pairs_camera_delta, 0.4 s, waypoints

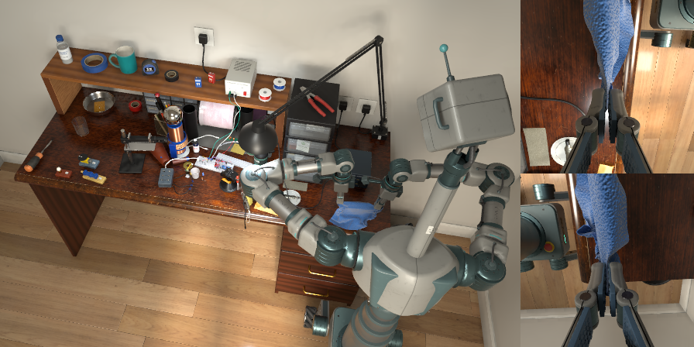R 452 121 1737, -15 60 78, 20 -76 62, 2. L 309 100 1748, 9 66 75, -17 75 -64, 2. Base. Camera 1560, 3 -62 -78

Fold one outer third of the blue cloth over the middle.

R: position x=+6 y=-5 z=+65 rotation rx=+3.0 ry=+0.3 rz=+0.0 grip=-2 | L: position x=+5 y=-4 z=+67 rotation rx=+2.8 ry=+0.4 rz=-0.6 grip=-2 | base forward=+0 left=+0 turn_left=+0.0
